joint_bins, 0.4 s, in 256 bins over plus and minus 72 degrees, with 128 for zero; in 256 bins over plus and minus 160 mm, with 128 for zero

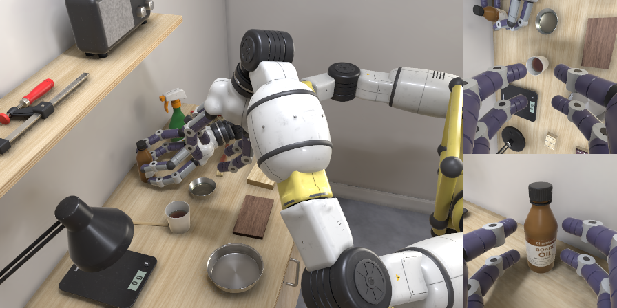R joints 93 1 -89 64 -144 27 -33, 1038 278 61, 74 62 -24, 64 -77 0, 71, tips 29 -48 235, 29 48 234, -29 48 234, -29 -48 234. L joints 125 49 -79 92 -82 106 -127, 720 410 299, 42 -4 -91, -90 -14 -41, 42, tips 29 34 235, 29 -34 235, -29 -34 235, -29 33 235. Torso joints 406. Camera 298 1225 1017, 33 -71 -62, -92 -39 -4

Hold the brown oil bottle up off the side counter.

128 128 128 128 129 128 128 78 128 132 128 128 124 128 128 124 128 128 132 128 128 128 128 128 128 128 128 54 128 128 128 128 128 128 128 128 128 128 128 128 128
